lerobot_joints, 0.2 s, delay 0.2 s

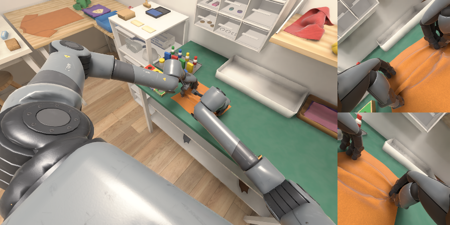R joints 40 7 -60 78 0 -85 84, 584 58 16, 1 0 -100, 96 -28 1, 0, tips 16 50 119, 24 54 124, 6 56 124, -13 50 121. L joints 53 66 -83 98 42 -31 53, 625 226 20, 1 -1 -100, -95 32 -1, 64, tips 16 -6 124, 27 -86 125, 6 -87 125, -16 -87 121. Torso joints 587. Base. Camera 110 37 610, 48 29 -83, 52 -85 0
{"right_j1.pos": 39.7, "right_j2.pos": 7.2, "right_j3.pos": -59.8, "right_j4.pos": 77.8, "right_j5.pos": 0.1, "right_j6.pos": -84.6, "right_j7.pos": 83.7, "right_grip.pos": 0, "right_thumb_x.pos": 15.7, "right_thumb_y.pos": 49.9, "right_thumb_z.pos": 119.0, "right_index_x.pos": 24.1, "right_index_y.pos": 54.1, "right_index_z.pos": 123.6, "right_middle_x.pos": 5.6, "right_middle_y.pos": 56.5, "right_middle_z.pos": 124.5, "right_ring_x.pos": -12.9, "right_ring_y.pos": 50.4, "right_ring_z.pos": 120.7, "left_j1.pos": 53.4, "left_j2.pos": 65.8, "left_j3.pos": -82.6, "left_j4.pos": 97.6, "left_j5.pos": 41.6, "left_j6.pos": -30.6, "left_j7.pos": 52.7, "left_grip.pos": 66, "left_thumb_x.pos": 16.2, "left_thumb_y.pos": -6.4, "left_thumb_z.pos": 123.7, "left_index_x.pos": 27.2, "left_index_y.pos": -86.3, "left_index_z.pos": 124.8, "left_middle_x.pos": 5.6, "left_middle_y.pos": -86.9, "left_middle_z.pos": 124.6, "left_ring_x.pos": -16.2, "left_ring_y.pos": -86.8, "left_ring_z.pos": 121.0, "t1.pos": 587.0, "forward.pos": 0.0, "left.pos": 0.0, "turn_left.pos": 0.0}

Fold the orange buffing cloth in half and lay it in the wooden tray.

{"right_j1.pos": 39.6, "right_j2.pos": 7.1, "right_j3.pos": -59.9, "right_j4.pos": 77.0, "right_j5.pos": 0.4, "right_j6.pos": -84.1, "right_j7.pos": 83.8, "right_grip.pos": 0, "right_thumb_x.pos": 21.1, "right_thumb_y.pos": 71.0, "right_thumb_z.pos": 106.9, "right_index_x.pos": 23.3, "right_index_y.pos": 37.2, "right_index_z.pos": 115.6, "right_middle_x.pos": 5.6, "right_middle_y.pos": 45.0, "right_middle_z.pos": 119.3, "right_ring_x.pos": -13.0, "right_ring_y.pos": 51.1, "right_ring_z.pos": 120.7, "left_j1.pos": 52.7, "left_j2.pos": 64.7, "left_j3.pos": -82.6, "left_j4.pos": 96.1, "left_j5.pos": 41.1, "left_j6.pos": -30.0, "left_j7.pos": 52.7, "left_grip.pos": 66, "left_thumb_x.pos": 16.3, "left_thumb_y.pos": -6.4, "left_thumb_z.pos": 123.7, "left_index_x.pos": 26.9, "left_index_y.pos": -86.5, "left_index_z.pos": 124.8, "left_middle_x.pos": 5.6, "left_middle_y.pos": -87.4, "left_middle_z.pos": 124.7, "left_ring_x.pos": -15.9, "left_ring_y.pos": -86.2, "left_ring_z.pos": 120.7, "t1.pos": 586.5, "forward.pos": 0.1, "left.pos": 0.0, "turn_left.pos": 0.0}
